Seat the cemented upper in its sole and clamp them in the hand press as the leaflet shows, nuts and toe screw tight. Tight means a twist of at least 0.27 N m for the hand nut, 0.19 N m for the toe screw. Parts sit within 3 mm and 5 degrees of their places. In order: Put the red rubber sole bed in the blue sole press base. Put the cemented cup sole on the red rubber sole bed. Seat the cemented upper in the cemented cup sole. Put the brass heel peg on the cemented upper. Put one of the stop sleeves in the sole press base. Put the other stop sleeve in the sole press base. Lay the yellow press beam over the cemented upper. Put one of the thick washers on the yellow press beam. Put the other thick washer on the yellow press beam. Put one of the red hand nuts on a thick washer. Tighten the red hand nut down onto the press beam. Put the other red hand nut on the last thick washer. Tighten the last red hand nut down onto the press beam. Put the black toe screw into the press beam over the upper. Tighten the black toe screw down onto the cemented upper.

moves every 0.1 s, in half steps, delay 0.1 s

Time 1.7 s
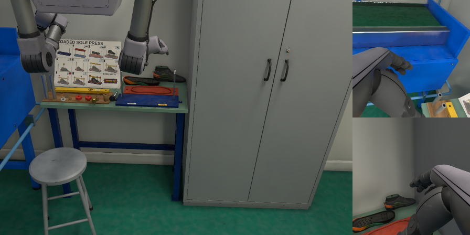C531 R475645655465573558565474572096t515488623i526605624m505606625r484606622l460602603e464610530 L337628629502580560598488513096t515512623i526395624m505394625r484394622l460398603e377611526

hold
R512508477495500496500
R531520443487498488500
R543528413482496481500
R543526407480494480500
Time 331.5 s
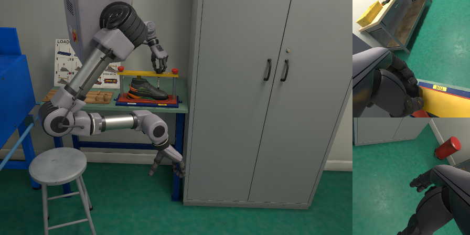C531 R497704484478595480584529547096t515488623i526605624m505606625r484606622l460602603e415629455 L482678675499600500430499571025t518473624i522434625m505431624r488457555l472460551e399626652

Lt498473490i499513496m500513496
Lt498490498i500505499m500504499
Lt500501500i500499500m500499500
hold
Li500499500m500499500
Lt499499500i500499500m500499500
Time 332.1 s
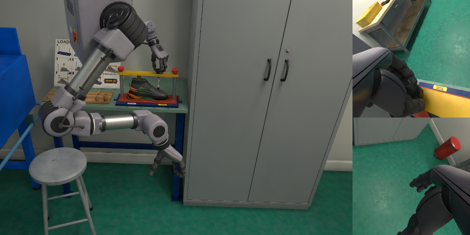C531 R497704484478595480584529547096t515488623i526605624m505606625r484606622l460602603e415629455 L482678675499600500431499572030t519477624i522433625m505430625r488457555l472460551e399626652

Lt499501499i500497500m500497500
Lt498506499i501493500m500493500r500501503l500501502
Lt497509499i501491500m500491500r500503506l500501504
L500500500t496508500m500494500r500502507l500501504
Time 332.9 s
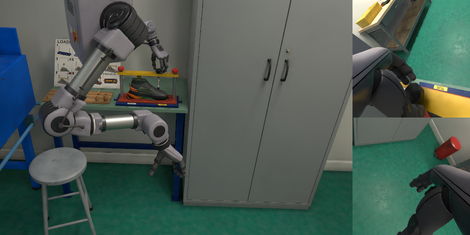C531 R497704484478595480584529547096t515488623i526605624m505606625r484606622l460602603e415629455 L482677675500600500431500572047t515485624i523423625m505422625r489460565l473462558e400627652

Ll500500501
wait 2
L500476500
L500450500
L499428504
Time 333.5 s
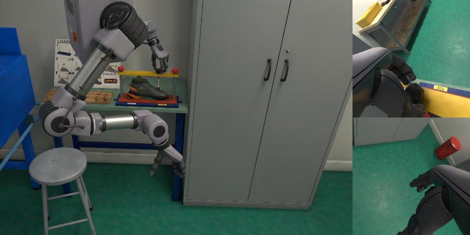C531 R497704484478595480584529547096t515488623i526605624m505606625r484606622l460602603e415629455 L482676675500600500431500572045t515483625i523423625m505422625r489460566l473462559e399626653

L500422503
L500416500
L500420497
L498446499
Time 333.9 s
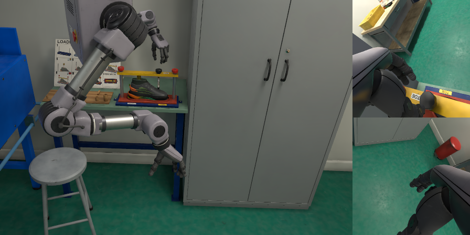C531 R497704484478595480584529547096t515488623i526605624m505606625r484606622l460602603e415629455 L482661675500600501431499572045t515483625i523423625m505423625r489460566l473462559e395615660

L500480500
hold
hold
hold
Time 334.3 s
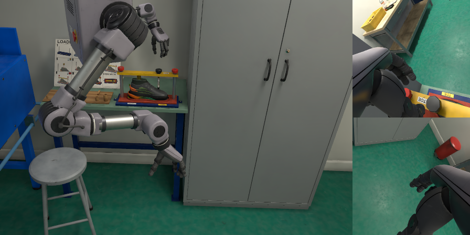C531 R497704484478595480584529547096t515488623i526605624m505606625r484606622l460602603e415629455 L482654675500600501431499572045t515483625i523423625m505423625r489460566l473462559e394609663

hold
hold
hold
hold
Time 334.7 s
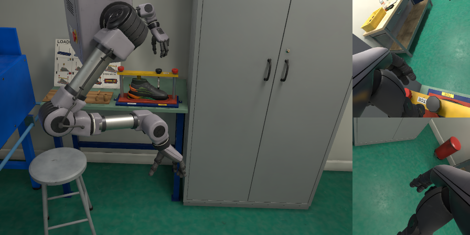C531 R497704484478595480584529547096t515488623i526605624m505606625r484606622l460602603e415629455 L482654675500600500431500572045t515483625i523423625m505423625r489460566l473462559e394610663

hold
hold
hold
hold
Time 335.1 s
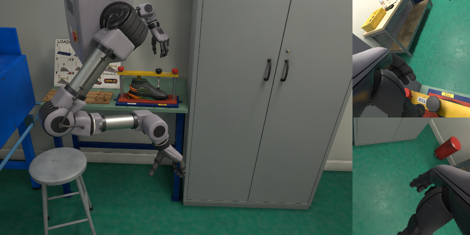C531 R497704484478595480584529547096t515488623i526605624m505606625r484606622l460602603e415629455 L482654675500600500431500572045t515483625i523423625m505423625r489460566l473462559e394610663

done
